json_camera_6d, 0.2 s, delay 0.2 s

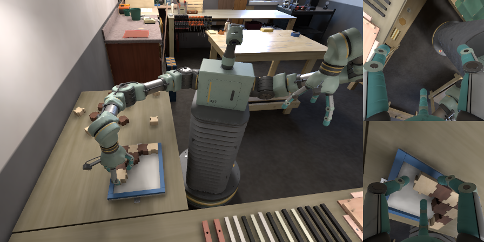R -250 207 748, -2 76 65, -15 -65 75, 67, tips 0 -41 146, 36 21 146, -36 21 146. L 480 -46 714, -2 76 65, -98 -15 14, 142, tips 0 82 147, 71 -41 147, -71 -41 147. Base. Camera 703, 3 -76 -64
{"right": {"position": [-0.250, 0.207, 0.748], "rotation": [-0.989, 0.078, -0.128, -0.148, -0.645, 0.749], "gripper": 0.067, "thumb": [0.000, -0.041, 0.146], "index": [0.036, 0.021, 0.146], "middle": [-0.036, 0.021, 0.146]}, "left": {"position": [0.480, -0.046, 0.714], "rotation": [-0.206, 0.628, -0.750, -0.978, -0.151, 0.142], "gripper": 0.142, "thumb": [0.000, 0.082, 0.147], "index": [0.071, -0.041, 0.147], "middle": [-0.071, -0.041, 0.147]}, "base": [0.000, 0.000, 0.000]}

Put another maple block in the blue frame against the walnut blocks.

{"right": {"position": [-0.271, 0.163, 0.768], "rotation": [-0.967, 0.143, -0.213, -0.255, -0.636, 0.729], "gripper": 0.068, "thumb": [0.000, -0.042, 0.146], "index": [0.036, 0.021, 0.146], "middle": [-0.037, 0.021, 0.146]}, "left": {"position": [0.480, -0.046, 0.714], "rotation": [-0.206, 0.629, -0.750, -0.978, -0.152, 0.141], "gripper": 0.142, "thumb": [0.000, 0.082, 0.147], "index": [0.071, -0.041, 0.147], "middle": [-0.071, -0.041, 0.147]}, "base": [0.000, 0.000, 0.000]}
